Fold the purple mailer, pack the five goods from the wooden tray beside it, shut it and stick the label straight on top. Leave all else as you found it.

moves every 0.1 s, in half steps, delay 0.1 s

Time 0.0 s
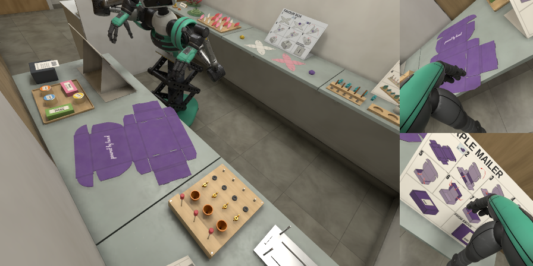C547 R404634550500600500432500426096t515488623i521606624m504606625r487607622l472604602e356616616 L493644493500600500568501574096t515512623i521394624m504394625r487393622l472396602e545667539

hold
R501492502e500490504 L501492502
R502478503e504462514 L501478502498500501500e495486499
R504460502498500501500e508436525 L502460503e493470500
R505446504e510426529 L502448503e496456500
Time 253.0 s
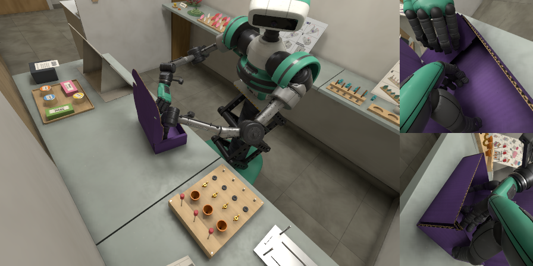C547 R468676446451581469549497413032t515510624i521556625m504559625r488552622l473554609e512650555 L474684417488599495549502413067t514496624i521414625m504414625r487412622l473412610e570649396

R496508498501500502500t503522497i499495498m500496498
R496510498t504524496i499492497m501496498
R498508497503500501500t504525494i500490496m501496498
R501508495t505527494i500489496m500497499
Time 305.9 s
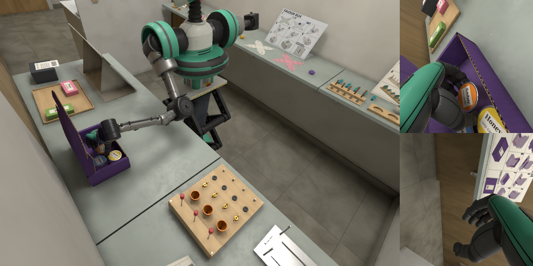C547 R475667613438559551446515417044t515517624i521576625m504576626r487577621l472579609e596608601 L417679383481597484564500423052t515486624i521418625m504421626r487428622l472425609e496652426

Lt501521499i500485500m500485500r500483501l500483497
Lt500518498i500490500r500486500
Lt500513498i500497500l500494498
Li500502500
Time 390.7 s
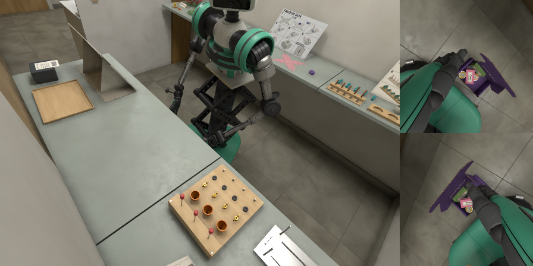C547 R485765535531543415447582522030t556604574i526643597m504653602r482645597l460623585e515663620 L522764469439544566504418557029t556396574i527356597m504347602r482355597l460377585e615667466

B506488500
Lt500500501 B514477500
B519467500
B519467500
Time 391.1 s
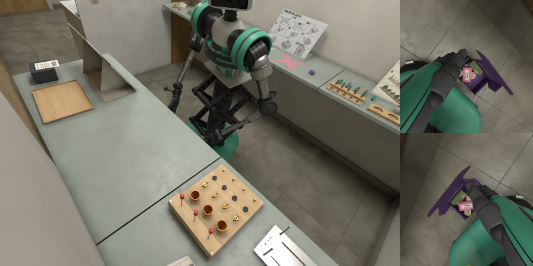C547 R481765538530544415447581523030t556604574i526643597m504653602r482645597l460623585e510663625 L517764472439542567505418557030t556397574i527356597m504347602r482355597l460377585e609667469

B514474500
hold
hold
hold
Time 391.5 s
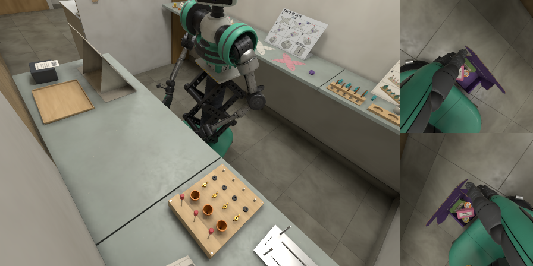C547 R469766546531543415448582523030t556604574i526643597m504653602r482645597l460623585e499663631 L505764480440544567504418557030t556396575i527356597m504347602r482355597l460377585e599667475

hold
hold
hold
hold
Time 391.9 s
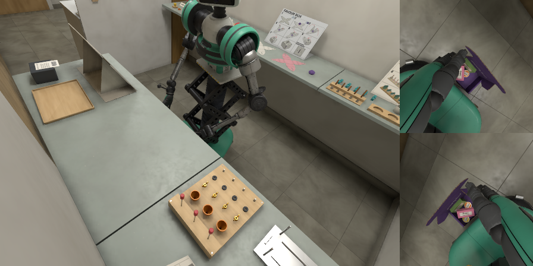C547 R470765545531543415448582523030t556604574i526643597m504653602r482645597l460623585e500663630 L506764479439543567504418557030t556396575i527356597m504347602r482355597l460377585e599667475

hold
hold
hold
hold
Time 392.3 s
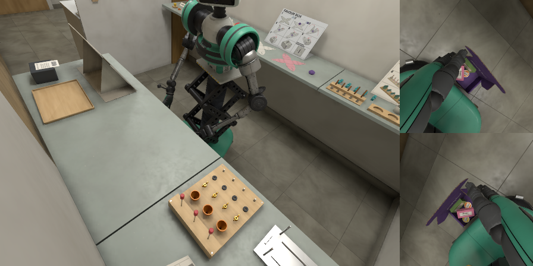C547 R470765545531543415447582523030t556604574i526643597m504653602r482645597l460623585e500663630 L506764479439543567504418557030t556396575i527356597m504347602r482355597l460377585e599667475

R500502500 L500502500
R503510501e506512499 L503510501e501512506
R503522501e511524498 L503522501e501524509
R504534502e512536497 L501534502e501534509
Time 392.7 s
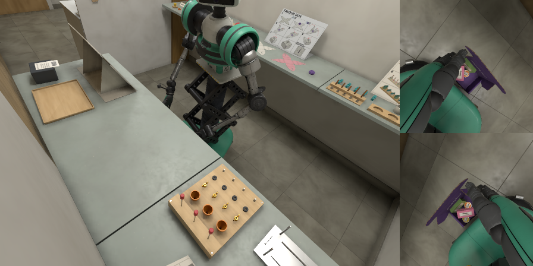C547 R470766545531543415447582523030t556604574i526643597m504653602r482645597l460623585e500664630 L506765479439543567504418557030t556396575i527356597m504347602r482355597l460377585e599667475

R500540500e510542497 L500540500e498540508
R503550501501500497500e506548494 L503550501502500499500e495546508
R500554500e502550492 L503554501e494548506
R500552500e501548495 L501552502e495546503
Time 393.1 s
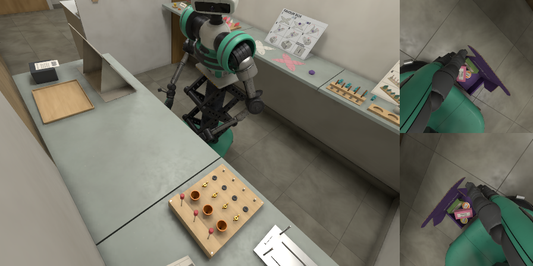C547 R471775545531543415448582523030t556604574i526643597m504653602r482645597l460623585e502673629 L507774479440543567504418557030t556396575i527356597m504347602r482355597l460377585e598676477

R498544501e503544498 L500546500e499544503
R501542502e504542500 L500542500499500498500e499542503
R503540501e504542500 L502538499e502540503
R500542500e502542499 L500540500e501540502
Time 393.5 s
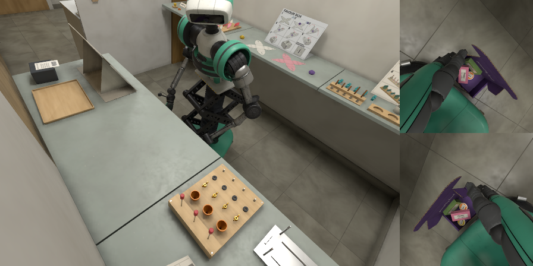C547 R471785545531543416449583523030t556604574i526643597m504653602r482645597l460623585e502682628 L507784479440544567503418557030t556396575i527356597m504347602r482355597l460377585e598685478

R500540500e503542501 L501542502e501542502
R501542502e503542501 L500542500e501542502
R501544502e502544499 L502544499e498542501
R500542500e502542499 L500542500e498542501
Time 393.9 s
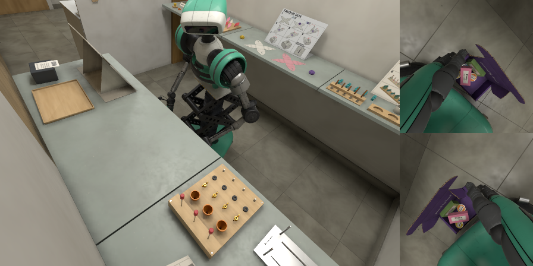C547 R471794546531543416449582523030t556604574i526643597m504653602r482645597l460623585e503691628 L508793480440544567503418557030t556396575i527356597m504347602r482355597l460377585e598694478

R500542500e500542500 L498542501e498542501
R502540499e503542501 L500540500e501540502
R500540500e502542499 L500540500e501540502
R499540498e502542499 L500540500e500540500
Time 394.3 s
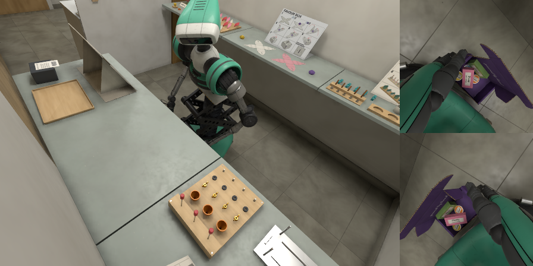C547 R471803546531543415449583523030t556604574i526643597m504653602r482645597l460623585e503700628 L507802480440544567503418557030t556396575i527356597m504347602r482355597l460377585e597703478

R500544500e501542497 L500542500e498542501
R500540500500500500500e502542499 L499540498e500540500
R500540500e502542499 L499540498e498540501
R499538498e502540499 L499538498e501540502
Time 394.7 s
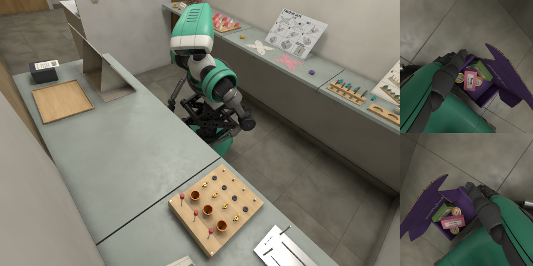C547 R471812546531543416449582523030t556604574i526643597m504653602r482645597l460623585e503709628 L507811480440544567503418557030t556396575i527356597m504347602r482355597l460377585e597712479

R496538498e502540499 L497538499e499540503
R498536497e503540498 L497536499e499538503
R496528498499500503500e507534500 L496528498499500503500e503534505
R496518498e509524499 L496516498e503524505
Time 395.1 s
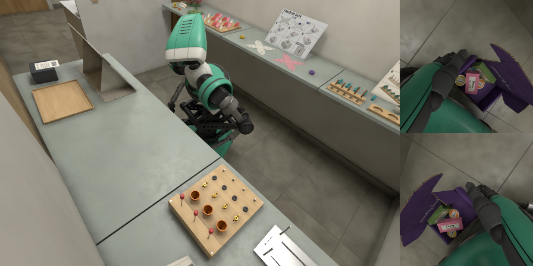C547 R470820545531544416448582524030t556604574i526643597m504653602r482645597l460623585e504718627 L507819479440544567503418557030t556396575i527356597m504347602r482355597l460377585e597720479

R496506498e508512498 L497506499e501512506
Re503504498 L496500498
L500502500
hold
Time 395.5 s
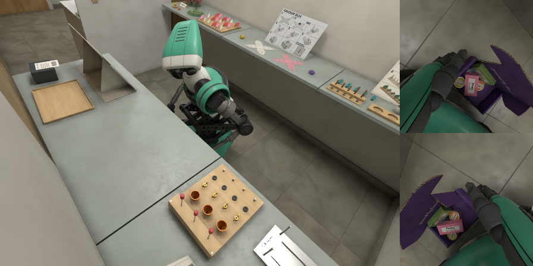C547 R470822545531544415447582523030t556604574i526643597m504653602r482645597l460623585e505721627 L506821479440543567504418557030t556396575i527356597m504347602r482355597l460377585e597723480

hold
R493538481494498490500 L483540503512504500500
R483574463488496479500e412560466 L467578503523508500500
R474594460488494475500e413574440 L461598500528510500500
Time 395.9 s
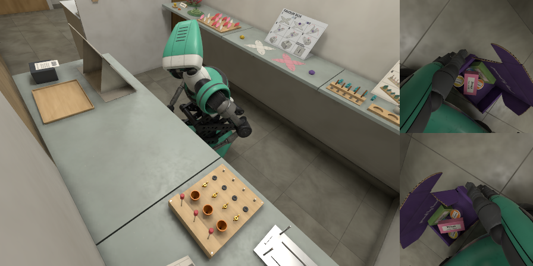C547 R469827542533539414451585520030t556604574i526643597m504653602r482645597l460623585e502723626 L504826479441539570506415552030t556396575i527356597m504347602r482355597l460377585e595726478

R478590462489494477500 L463596501525508499500
R489584465493496483500 L470588508518506499500
R499576470497498490500 L475578512511504498500
R507572477 L483572519
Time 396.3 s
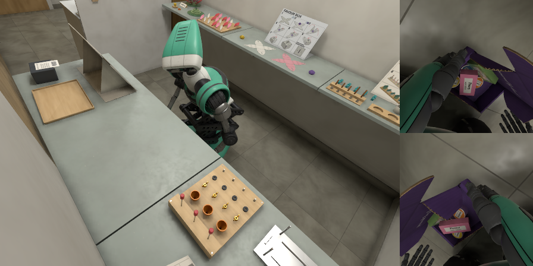C547 R466844534541526413464593511030t556604574i526643597m504653602r482645597l460623585e489738611 L497845481444527579508408537030t556396575i527356597m504347602r482355597l460377585e575740471

R509570481 L486568520
R510566482 L491564519
R511562484 L490560515
R514546485 L492546518
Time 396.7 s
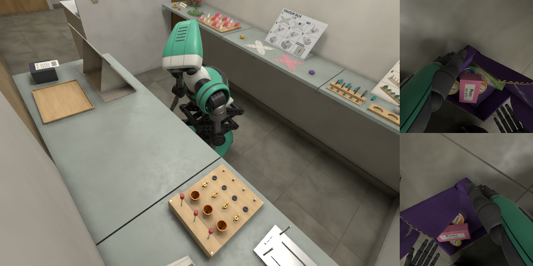C547 R468858529542525413465593510030t556604574i526643597m504653602r482645597l460623585e486746592 L494858484445526579508407536030t556396575i527356597m504347602r482355597l460377585e557746474

R514522485502500499500 L492522518499502498500
R512508488 L496506516
R507502489 L496502509
R506500490 L498502508
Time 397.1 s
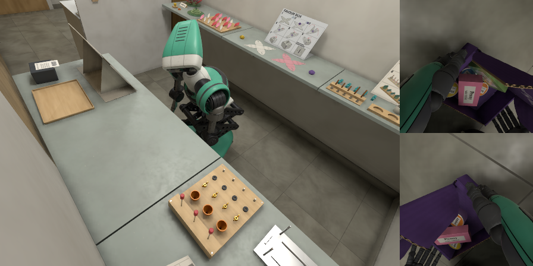C547 R470862526542526413465593511030t556604574i526643597m504653602r482645597l460623585e482748580 L492862488445526580508407536030t556396575i527356597m504347602r482355597l460377585e545748474

hold
R505500497
Ri500500501m501499502
hold
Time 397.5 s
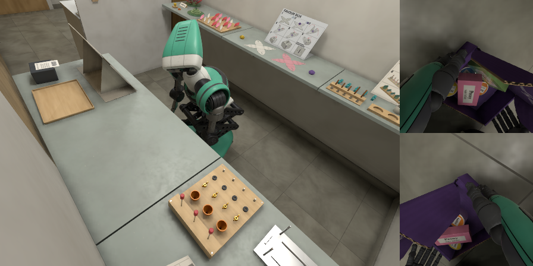C547 R470863525542527413464593512031t556604574i527644596m504655600r483645597l460623585e482748580 L492863488445526579508407536030t556396575i527356597m504347602r482355597l460377585e544748474

R502498499m501498503
Ri501500500
R496496498498498492500m500497503 L497498495505500497500
R489494497497498488500 L494496490510500494500
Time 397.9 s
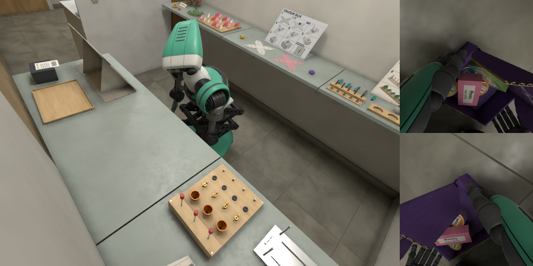C547 R470863525542527413465593512031t556604574i527644597m505655601r483645597l460623585e482748580 L492863488445526580508407536030t556396575i527356597m504347602r482355597l460377585e544748474

R485492497498498485500i500501498 L492496486512502493500
R487492498498498485500 L493496488512502493500
R494494494i499500500 L492496498507502496500
R503498489498498497500i500499501 L492498510
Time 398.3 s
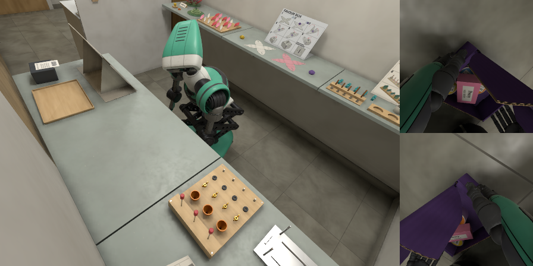C547 R467862525545522414474596511031t556604574i527645595m504655600r482645597l460623585e477747578 L490862486447522582503404528030t556396575i527356597m504347602r482355597l460377585e538747470

R508498486m501496504 L492498514
R508498486i500499501 L491498512m500501502
R509496488m501496505 L494500510i500499499m501501502
Lr500500501
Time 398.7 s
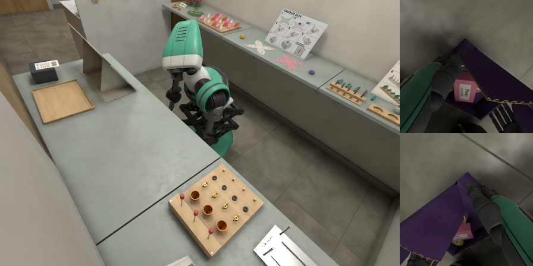C547 R468862523546523414474596512031t556604574i527644596m504655599r482646597l460623585e476747576 L489862488448523582503404529031t555396575i527356596m504345600r482355597l460377585e538747471

Li500501501m501503503r500501501
Rm501494507 Li500500499m500503504r500501501
Rr500498501 Li500500499m500504505
R507494489m501493507r500498502 L496494509i500501501
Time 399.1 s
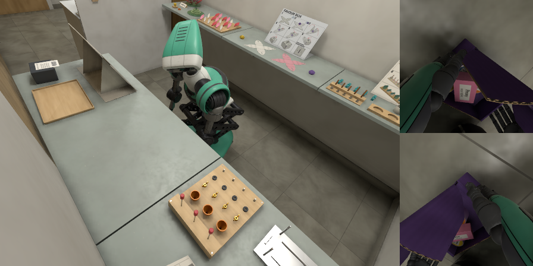C547 R468862523545524414473595513031t556604574i527644596m504655600r482646597l460623585e477748577 L489862488448524582502404529031t555396575i527356595m504345600r482355597l460377585e537747471

R510494485m500493508 L494494513
R512492481r500498503 L493494516m501505506
R514492480r500498502 L491494517
Ri500499501m501492509 Lm501506507r500501502
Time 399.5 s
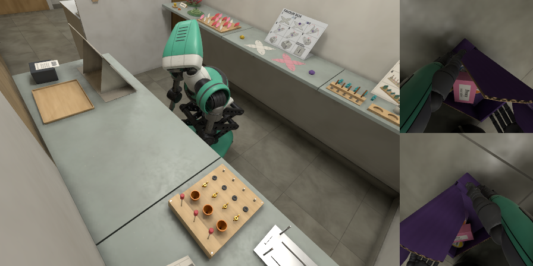C547 R469863522545526414472595514031t556604574i527644596m504656599r482646596l460623585e478748577 L489863488448525581502405531031t555396575i527356596m504344599r482354596l460377585e538747472

R510488482m501491510r500497503 L492492514
R503480482i499498502 L489482509i499502502m501507508r500502503
R499470479m501490510r500497504 L483472507m501507508r500501501
R495462475m501490511 L479464503i500502503m501508509r501502502
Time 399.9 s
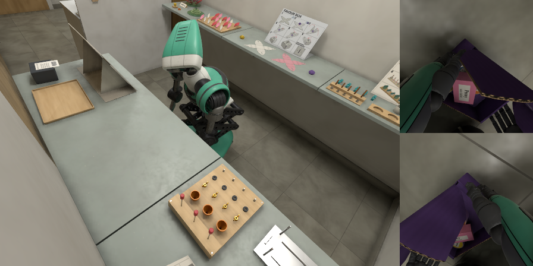C547 R468862521545527415472595515031t556604574i526644596m504656599r482646596l460623585e479748578 L488862488448527581501405531032t555396575i527355595m504343598r482353596l460377585e540748472

R491464477m501489512 L474464504
R488468475i500498503m501488512r500496505 L472468503i500504505m501510511
R490472476m501488513 L473472505m501510512r501503504
R498480480i500497503m501487513r500495506 L482480508m501511512r500502502
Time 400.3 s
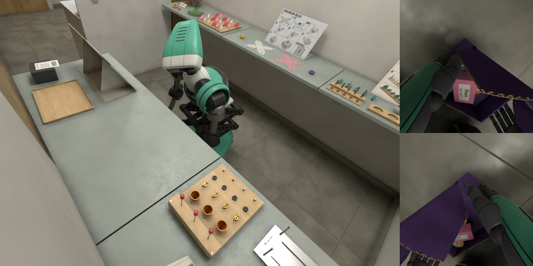C547 R464857519545526414472595514032t556604574i527644596m504656599r482646596l460623585e480747585 L484857486448526581501405532032t555396575i527355595m504344598r482354597l460377585e548747472

R506486483i500498503m501487514r500495505 Li500504504r500503503
Ri500497503m501486514r500496505 Li500503503m501510511r500502501
Rr500495505 Li500504504m501511511r501503502
R510490485i500497503m500485515r500495506 L489490516m501511512r501503502
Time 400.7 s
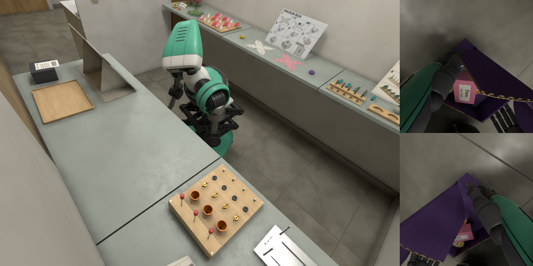C547 R463856519545526414472595514031t556604574i527643597m505655600r482646597l460623585e480747587 L483856485448526581501405532031t555396575i527356596m504344599r482355598l460377585e549747471

R506480483r500496504e507492477 L485478514m501512512r500501500e483490515
R505466481i500498502m500485515r500495505e518478459 L484464512m501513513r500500499e472474528
R509460483e518466448 L488458514r500499497e460464531
R519472489m500485514e512472446 L496472521i500503504m501513513r500499496e457470525
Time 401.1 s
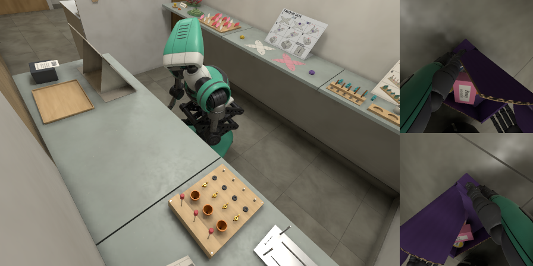C547 R461852518545526414472595514030t556604574i527643598m504654601r482644598l460623585e482745585 L482852484447526581501405532030t555396575i527357597m505345600r482355598l460377585e548745473

R523490491e506488459 L501490525r500498495e466486518
Re502500476 Lm501514514r500497494e480498509
Rm499485514 Li499504505m500515515r500500499
Rr499497504 Li499504505m500516515r500502503
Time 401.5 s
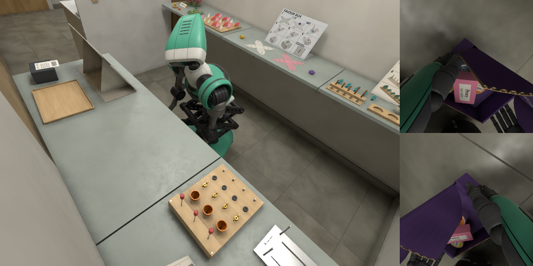C547 R463851519545526414472595513030t556604574i527642598m505654601r483644598l460623585e484741578 L483851485447526581501405532031t555396575i527355596m505344599r482352592l460377585e544741477

Ri500500501 Li499504504m500516516r500502504
Li499503504m501517516r500502504
R512492486i499500500m499484515r498497503 L491490517
R506488483r498496504 L485486514i499505505m501518517r500501502
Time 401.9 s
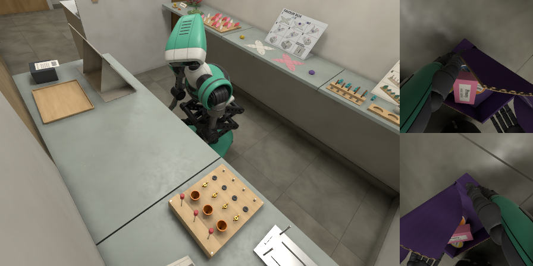C547 R463851519545526414471595513030t556604574i527643598m505654601r483645598l460623585e485741579 L483851485447526581501405532032t555396575i527355595m504344599r482354596l460377585e544741477

R501484478i500501498m498484515r498496503 L480482509i499507507
R497480476i501500500r499497503 L477480509i499506506m501518517r500501502
R491476473 L474476506i500505504m501519517r500501501
R484466470m501483516r501497503 L467466503i500504504m501519517r500502502
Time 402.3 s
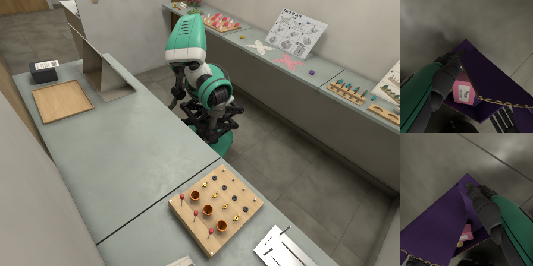C547 R460849517545526415472595514031t556604574i526644596m503654601r481645597l460623585e485741579 L480849483447527581501405532030t555396575i526357597m504345600r482354597l460377585e545741477

R481458467 L463458501m500519517r501505505
R484458470m502482516r502497503 L466458501t500500499m500519517r500501500
R490462471r502497504 L471462506t501500499r500500499
R491462473r502496504e493498511 L472462507i500501502m499518516r500499497e507498491
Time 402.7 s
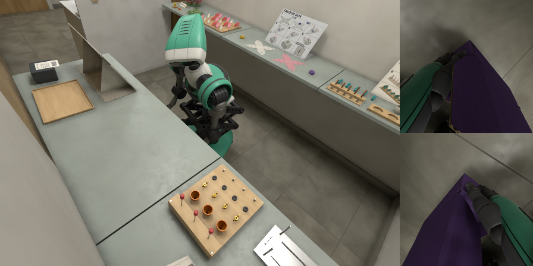C547 R454842514545526415472595515031t556604574i527644596m504655600r482645597l460623585e487741583 L474842479447527581501405532028t554396574i526359599m506347602r483357600l460377585e549741478

R495466475i500499501m501481517r502497504e488498514 L477468509t500499500i501501501m498518516r500499497e508498486
L485480514m498517516r500499497
R510490482m501481517 Lt501500500r500499496
Ri499499501 L491492517t501501500
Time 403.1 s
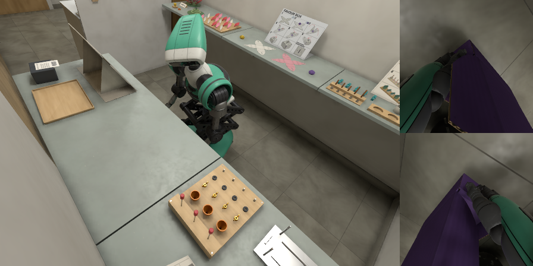C547 R452838513545526415472595515030t556604574i527644597m505654601r483644598l460623585e486740586 L472839478448527581501405532028t554395574i526358598m505346602r483356599l460377585e551741476

Lt501501501m498518516r500500496
Rm500481518r500498502 Lm498518516r500500499
Ri499499501 Lt501500500r500499500
R508482482m500480518e495492487 L489482516t501500500m497519517r500498500e487492501
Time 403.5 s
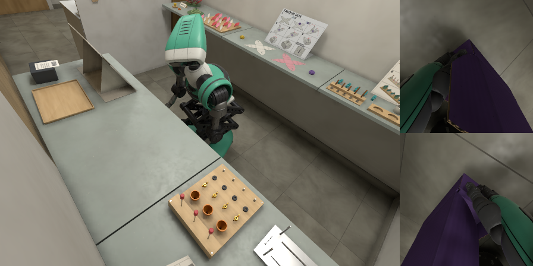C547 R452838513545526415472595514030t556604574i527644597m504654601r482644598l460623585e486741586 L472838478447527581501405532029t555396575i526357597m505346601r483355595l460377585e551741476

R505464481m500481517e493474483 L485464514509502507500r500500501e483472498
R502446480489498497500m501481517e491452480 L484446512t502501500r500501503e478452499
R506438483m501480517e494444482 L489438516t502501500m497520518r500501502e479442501
R509440483r501499501e496444481 L492440518e480442502
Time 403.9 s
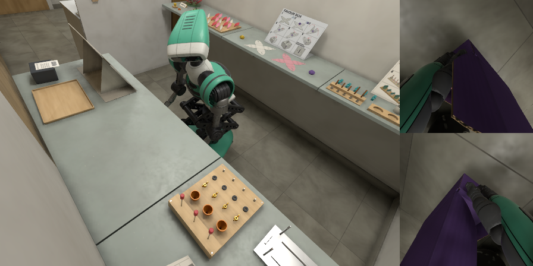C547 R451831512545526415471595514030t556604574i526643597m504654602r482644599l460623585e485735586 L471831477447526581502406533030t555396574i526357597m505346601r482354597l460377585e550736475

R514448485m501480517e494446478 L495448519i501503504r500499499e475444501
R514454485e489444474 L495454519m498520518r500499499e469442499
R515456486r500499501e486444469 L496456521i502502503e464440498
R518464487490500492500e478440459 L497464523i502502502r500498497e449436493
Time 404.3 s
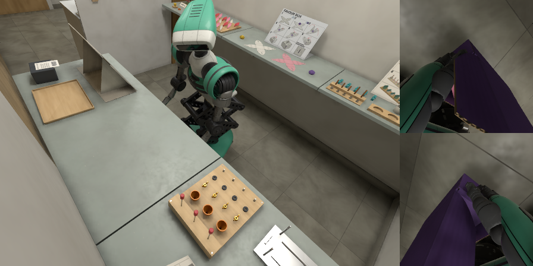C547 R451821512545526415471595514030t556604574i526643597m504654601r483644598l460623585e484724584 L471821477447526581502405532030t556396574i526357597m504346601r482354597l460377585e548724475

R522478490e467444448 L498478524511502503500i502502502r500498498e432438487
R521492488m500480518e474468460 L500492523t501500500e447464489
Rr500500501e488492479 Li502502502m498521518e475490496
Ri501500500 Lr500501500
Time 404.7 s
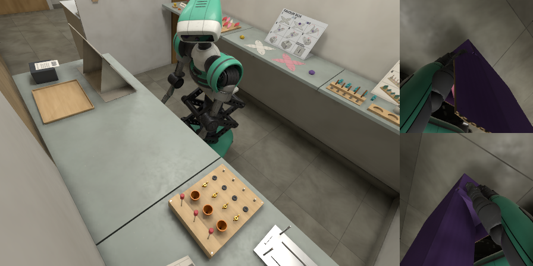C547 R452819513545526414472595514030t556604574i526643597m504654601r483644598l460623585e480713577 L472819478447526581501405532030t556396575i526357597m504346601r482353595l460377585e539712473

Rm501479519r500499501 L490488518509502504500r500501501
R511488484491498493500m501478519r500497503 Li502502502m498521518r500502502
Rr500495505 L493488520t501500499
Rr499500499 Lm498522518
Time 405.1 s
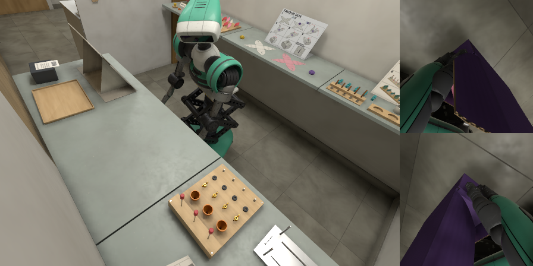C547 R452819513545526415472595515030t556604574i527643597m504653602r483644599l460623585e480714577 L472819478447527581500405532030t556396574i527357597m504346601r482355597l460377585e540713473

Ri499500500r499501497
Rr499502497
Rr499501497
R513488483494500497500r499501496 L492488521508502505500m499522519
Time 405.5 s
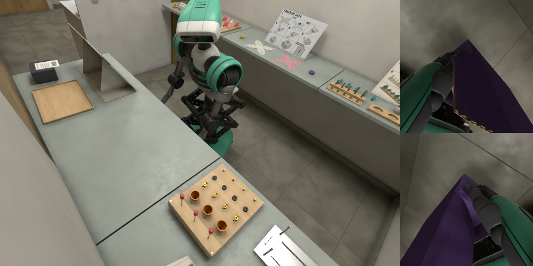C547 R452819513545526415472595515030t556604574i526643597m504653603r483643600l460623585e480714577 L472819478448527581500405532029t556396574i527357597m504346601r482355597l460377585e540713474

R516484479497500499500m501480517 L487482526503502501500t501501500i502501502
R518480475501498502500m501480517r500500496 L488480530499502498500
R519480473504498502500r500500499 L486478531496502498500t500501501
R517474474502500499500r500501500 L486474527501502497500t503501501i502501501
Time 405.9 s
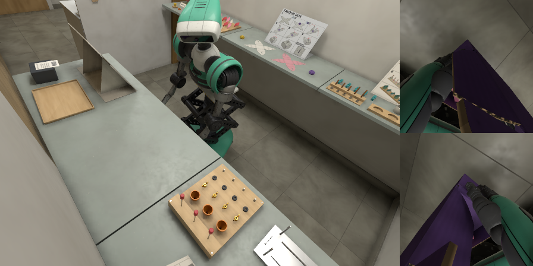C547 R453817511544533417468593520030t556604574i526643597m505653602r482644596l460623585e484715581 L472818480449534579497407538030t555396574i527356597m504347602r482355597l460377585e545714476

R512464477499500491500r500502500 L484464521509500495500t504501501i501502502
R509456481496498486500r500500501e496498521 L487458517513500495500t502500500i501501501e515500494
R508454482495498484500r500499502e487496522 L487456517516502495500t499500500i501502502e515498482
R508456482495498484500i500499501 L486456515516502495500t501500500e511496475
